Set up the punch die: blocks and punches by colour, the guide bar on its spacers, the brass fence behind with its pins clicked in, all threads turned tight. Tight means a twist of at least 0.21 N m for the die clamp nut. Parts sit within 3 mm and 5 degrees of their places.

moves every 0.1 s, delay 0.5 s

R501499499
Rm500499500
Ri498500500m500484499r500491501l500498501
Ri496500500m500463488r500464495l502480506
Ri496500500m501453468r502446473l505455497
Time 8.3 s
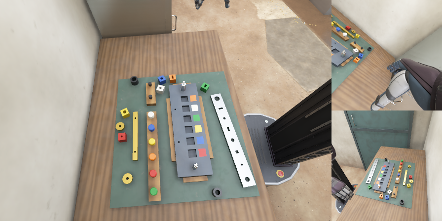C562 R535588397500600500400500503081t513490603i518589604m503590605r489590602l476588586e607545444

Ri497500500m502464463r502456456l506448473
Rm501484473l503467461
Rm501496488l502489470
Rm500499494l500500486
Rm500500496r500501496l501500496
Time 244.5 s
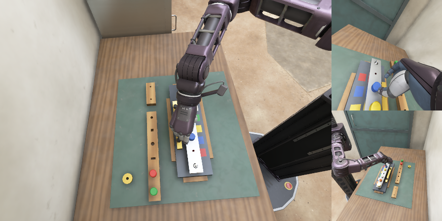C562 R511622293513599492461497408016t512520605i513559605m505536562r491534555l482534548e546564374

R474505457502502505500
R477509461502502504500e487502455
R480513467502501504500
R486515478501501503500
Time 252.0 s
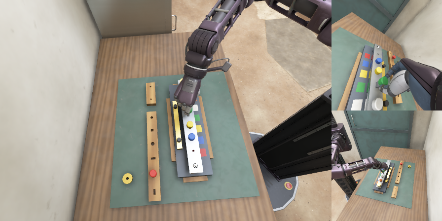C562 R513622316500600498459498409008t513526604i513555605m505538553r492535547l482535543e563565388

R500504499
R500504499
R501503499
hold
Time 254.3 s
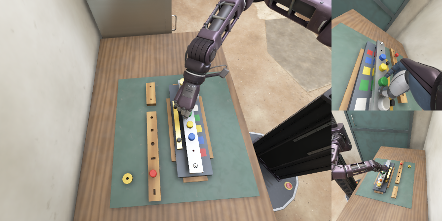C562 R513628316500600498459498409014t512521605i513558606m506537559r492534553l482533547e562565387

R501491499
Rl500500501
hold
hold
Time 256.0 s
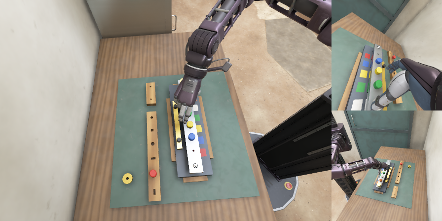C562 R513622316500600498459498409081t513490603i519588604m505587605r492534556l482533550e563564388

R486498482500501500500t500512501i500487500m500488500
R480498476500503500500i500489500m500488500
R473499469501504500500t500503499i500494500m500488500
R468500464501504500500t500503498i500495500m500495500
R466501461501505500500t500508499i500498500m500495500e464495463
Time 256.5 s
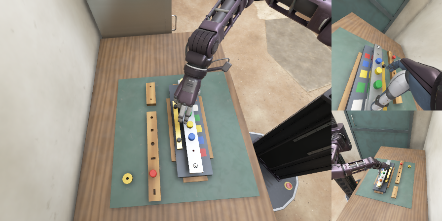C562 R512621316500600498459498409081t513491603i520585605m505587605r492534556l482533550e563564387

R465502459500505501500t500501500i500498500m500498500e466495460
R464503459500506501500t500506500i500495500m500494499r500500498l500500499e469496457
R464506459501506501500t500502500i500499500m501500500r500499500l500499500e472499453
R465508460501506501500t500507500i500498500m500499500r500500499l500500499e475501451
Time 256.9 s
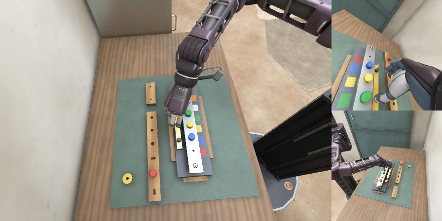C562 R504621307500600498456498410053t513504605i520568605m505570605r492534556l482533550e553563380

R466511461500506501500t500503500i500502500m500501501r500500501l500500501e480505451
R466514462500505501500e483511448
R467517463500505501500e487516446
R472520469501504501500e492518449
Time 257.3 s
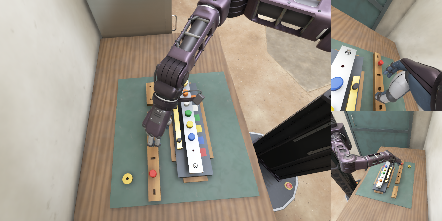C562 R488622292500600499450499413045t513508605i520565605m505566605r492534555l482533550e538562364

R478521476500504501500
R487520486500503501500
R494518493
R498510498
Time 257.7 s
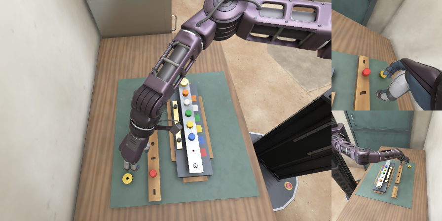C562 R473627276500600499443500418040t513513605i520565605m505565605r492534555l482533550e528564343

hold
hold
hold
hold
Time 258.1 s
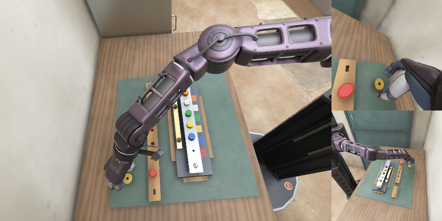C562 R463635266500600500439500421040t513513605i520566605m505565606r492534556l482533551e526571325

hold
R502498500
R502498501
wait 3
R502503499500501500500
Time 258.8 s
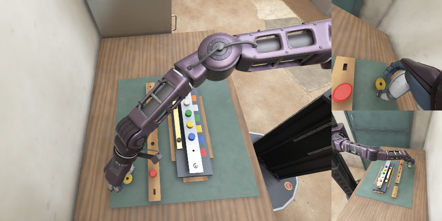C562 R463638265500600500439500421040t513513605i520566605m505565606r492534556l482533551e526574323

R502507499
R501512499500501500500
R501514500
R502510500
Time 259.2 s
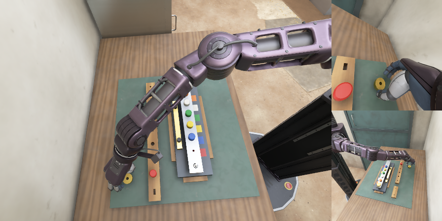C562 R463638266500600500439500421040t513513605i520566605m505565606r492534556l482533551e526573324

hold
hold
Rt500505500i500495500m500494500
hold
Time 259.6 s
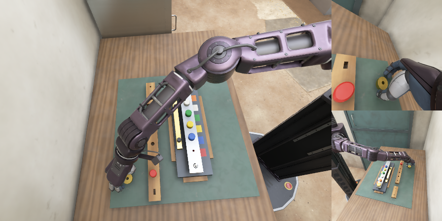C562 R463641265500600500438500422040t513513605i520566605m505565606r492534556l482533551e526575323

Ri500495500m500494500
Rt500504500i500495500m500494500
Rt499504500i500495500m500494500
Rt499504500i500495500m500499499
Rt500499500i500495500m500500499
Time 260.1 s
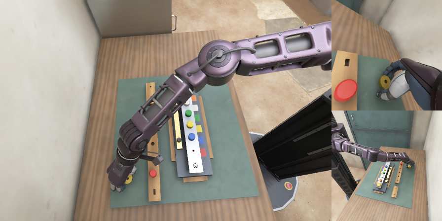C562 R463643265500600500438500422038t513514605i520565605m505564606r492534556l482533551e526577322

Rt500505499i500499500m500496499l500500499
Rt501509498i499498499m500493498r500500498l500500498
Rt501511498i499498499l501500498
Ri499497499r500500497l501500498
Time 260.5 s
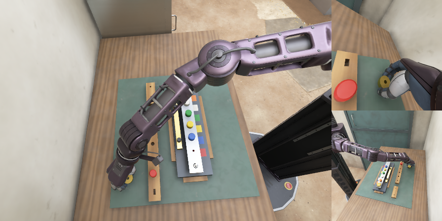C562 R463643265500600500438500422027t513518605i520558605m505557606r492534556l482533551e526577322

R501496500t501510498i500496499l501500498
R501493500t501510498r500500498
R502485500500497500500t501511498r500500498l500500498
R504477500500493500500m500494498r500500498l500500498
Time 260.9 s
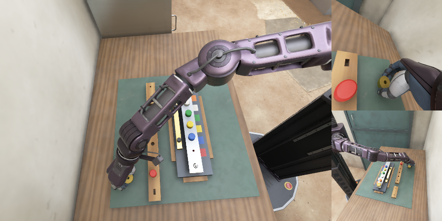C562 R463643265500600500438500422026t512518605i520557606m505556605r492534555l482533550e526577322

R509467501500489500500r500500498
R516462502500486500500t501512497i499495499r499500498l500500498e497479519
R524462504500483500500t501513497i499494499m500493498r499500498
R530467505500481500500r500501498l500501498
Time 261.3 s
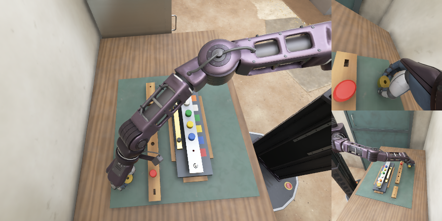C562 R463642265500600500438500422025t513519605i520556605m505556605r492534552l483533547e526576322

R535473506500481500500
R538478506500481499500i499494498r500501499
R540484506500480499500
R541488506500480499500
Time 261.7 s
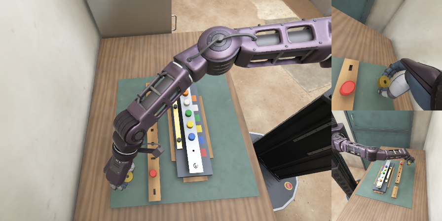C562 R466631266500600500449500414025t513519605i520557605m505556605r492534550l482533545e526570328

R542492507500480499500e505495520
R543495507500481500500
R545499507500481500500
R546502507500481499500
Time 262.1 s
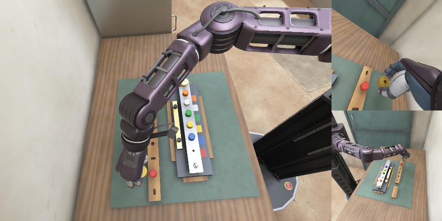C562 R479620268500600500474500404024t513519605i520556605m506556606r492535548l482534543e527565339

R544508507500482499500
R538512506500485499500
R528516504500488499500
R516515502500492500500
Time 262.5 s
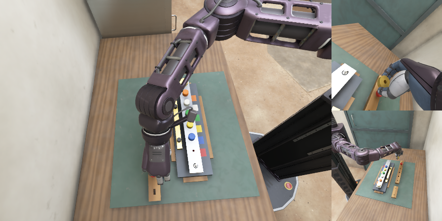C562 R495616270500600500501500400024t513519605i520556605m506556606r492535548l482534543e530563347

R507510501501496500500
hold
hold
hold
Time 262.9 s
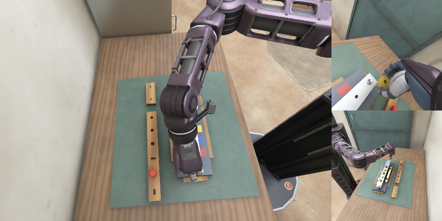C562 R512619272500600500525500403024t513519605i520556605m506556606r492535548l482534543e532565353

R501501499499501501500
R500503499498502502500
R500505500
R501505500
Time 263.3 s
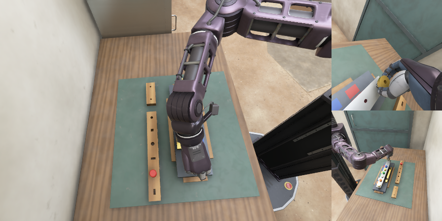C562 R516623273500600500532500405024t513519605i520556605m506556606r492535548l482534543e532566353

R501505500
R501504499
R501503499
R501502499500503500500
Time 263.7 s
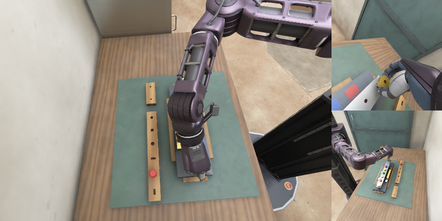C562 R516624273499600499531499405024t513519605i520556605m506556606r492535548l482534543e532567354

R501501500500517500500t502513497m499492497r500501499l500501500e503494508
R501500500500533500500
R501500500499541500500
R502500500499542499500e507505513
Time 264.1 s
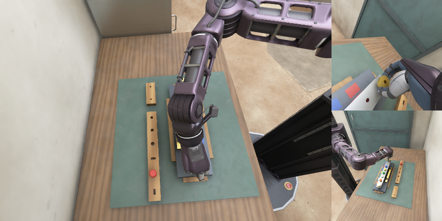C562 R516626273499600499531499405024t513519605i520556605m506556606r492535548l482534543e532568354

R502500500499542499500e505513507
R501500500500545499500e502517501
R501500500499551500500
R501500499499545500500t502507499i499497500m500496499
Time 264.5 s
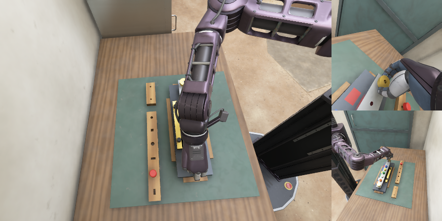C562 R516627273498600499501499400024t513520604i520556605m505555605r492536547l482535543e533566356

R501499499499525500500t500501500i500499500m500499500
R501499499500509500500t500498500i500502500m500502500
Rt500497500i500504500m500504500
Rt501492500i500510500m500511500r500500501l500500501
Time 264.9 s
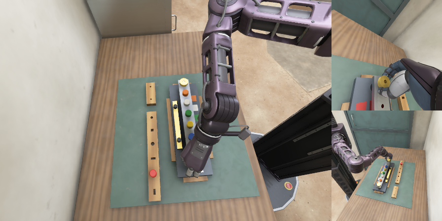C562 R516627273499600499443499418024t513520604i520557605m505555605r492536547l482535543e535569359

Rt501490500i500510500m500512500r500500503
Rt501494500r500499503l500498504
Rt500498500m501503500r500498505l500499503
Rr500499504l501498503
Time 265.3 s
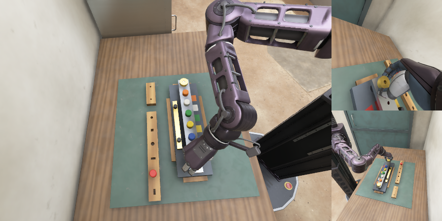C562 R515627273498600498420498440027t512517605i520558605m505557606r492536547l482535543e534573355

Rt500501500l501499502
Rr500500502l501499502
Rm500500499r500500502
R502499504l500500501
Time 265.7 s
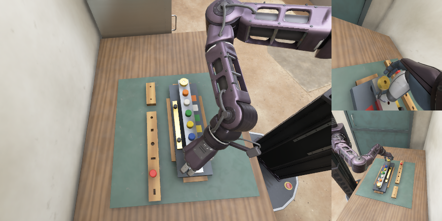C562 R516627273498600498420498440047t513509605i520568605m505569606r492535550l482534546e534573355

R504499512501498499500l500500501
R505499518501497498500
R503499517
R504500516i499497500l500501501
R508500515i499494500
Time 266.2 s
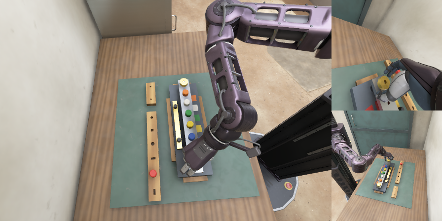C562 R516627273498600499420498440046t513510605i520568605m506568605r492534555l482532549e534573355

R513500512i499491500
R518500507i499490500
R522500501i501489500
R522500494i501493500
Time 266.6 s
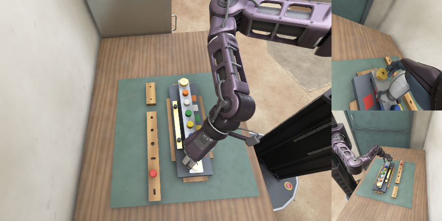C562 R517627279500600499421500438049t513510605i521575605m506569605r492534555l482532550e537572361

R518500489i501498500
R513500485i501503500
R508501481i501504500
R500502479i500504500m500502501
